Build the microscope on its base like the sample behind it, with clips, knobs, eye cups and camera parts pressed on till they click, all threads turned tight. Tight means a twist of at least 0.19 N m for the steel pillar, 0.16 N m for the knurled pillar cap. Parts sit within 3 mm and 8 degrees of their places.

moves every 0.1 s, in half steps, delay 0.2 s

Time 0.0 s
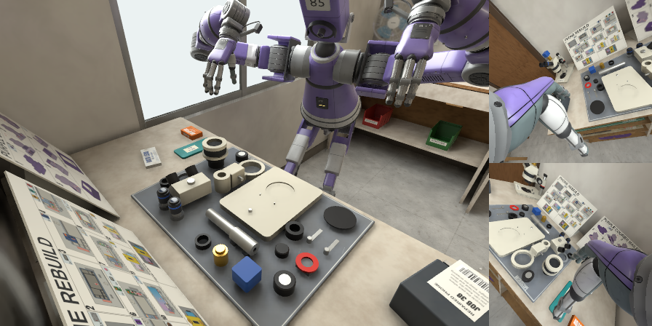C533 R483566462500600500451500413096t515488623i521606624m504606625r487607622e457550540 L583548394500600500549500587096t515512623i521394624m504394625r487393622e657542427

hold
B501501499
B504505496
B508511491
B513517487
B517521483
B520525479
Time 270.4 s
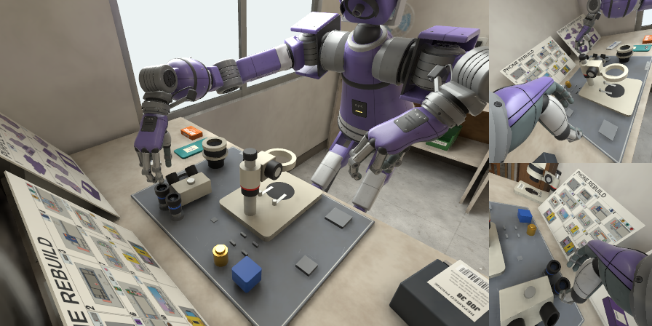C533 R446595385500600501485501401051t515514624i524580625m506580626r490540566e483561471 L562573354498599511599501514054t515488624i523419625m506418625r490460566e660542355

L510498497488508497500
hold
hold
hold
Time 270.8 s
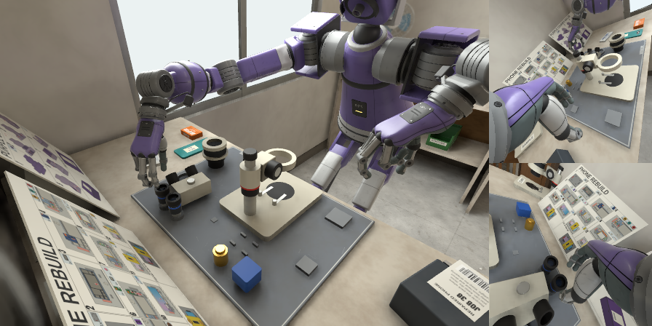C533 R443597385499600501485501401051t515514624i524580625m506580626r490540566e484562470 L565572353500600500600500507054t515488624i523419625m506418625r490460566e661542356

R500512500499500497500
R502526501
R503536499498500499500
R502538501
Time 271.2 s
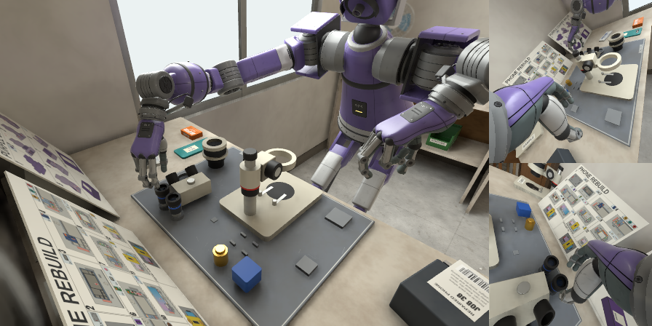C533 R444600385500600501485501401051t515514624i524580625m506580626r490540566e484563470 L565572353500600500600500507054t515488624i523419625m506418625r490460566e661542356

R500534500
R500528500
R500514500
R500504500e499496504
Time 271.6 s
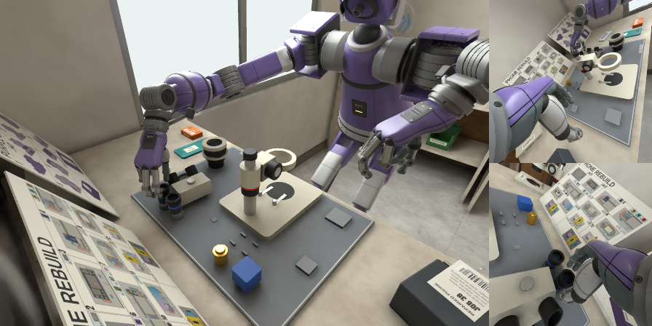C533 R444607385500600500485500401051t515514624i524580625m506580626r490540566e485566470 L565572353500600500600500507054t515488624i523419625m506418625r490460566e661542356

hold
Rt500503501i500497500m500497500
Rt500505501i500495500m500495500
Rt500505500i500495500m500495500
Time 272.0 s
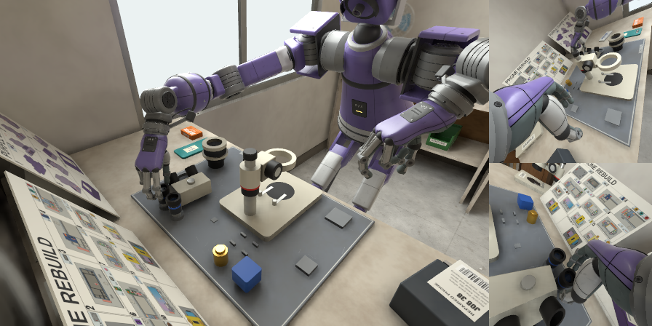C533 R444608385500600500485500401050t515514624i524579625m506579626r490540566e485566471 L565572353500600500600500507054t515488624i523419625m506418625r490460566e661542356

Rt500505500i500495500m500494500
Rt500505500i500495500m500494500
Rt500504500i500495500m500494500
Rt500505500i500495500m500494500
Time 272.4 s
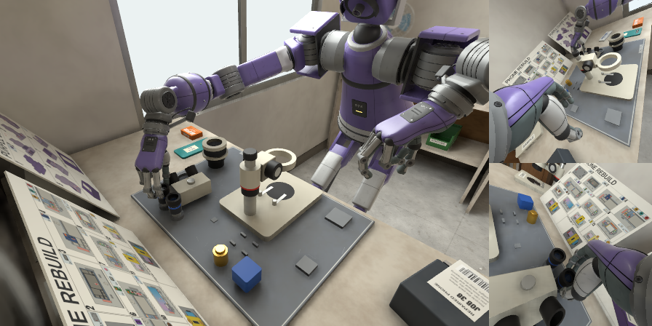C533 R444608385500600500485500401036t515521625i524572625m506572626r490540566e485566471 L565572353500600500600500507054t515488624i523419625m506418625r490460566e661542356

Rt500501500i500499500m500499500
Rt501513497i499495499m500495498r500500498
Rt502525493i499490497m500490496r500500497
Rt503532489i498485496m500485494r500500497
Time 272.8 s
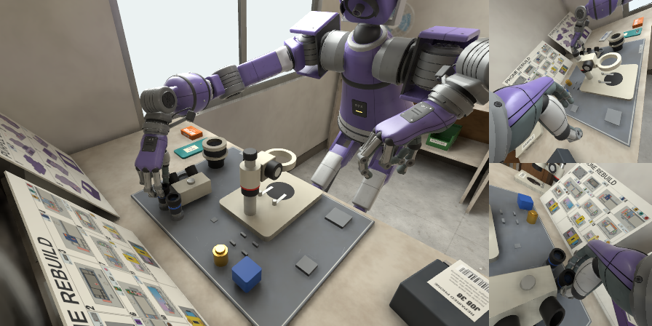C533 R444608385500600500485500401032t515522625i524570626m506569626r490540566e485566471 L565572353500600500600500507054t515488624i523419625m506418625r490460566e661542356

Rr500500497
Rt503531489i498483495m499483493r500500497
Rr500500497
Rt503530489r500500497
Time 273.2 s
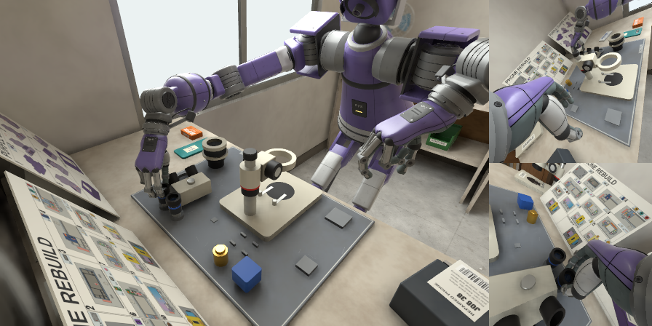C533 R444608385500600500485500401029t515525624i524570625m506569625r490540562e485566471 L565572353500600500600500507054t515488624i523419625m506418625r490460566e661542356

R500496500
R500484500m500484494r500501497
R497472501
R486472509500504500500
